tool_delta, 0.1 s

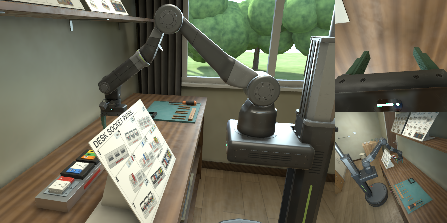R -244 450 1077, 0 100 1, -98 -1 21, 95. Base. Camera 541, 0 32 95, 100 0 0

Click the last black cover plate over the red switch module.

R433496499500499500500 B500500500
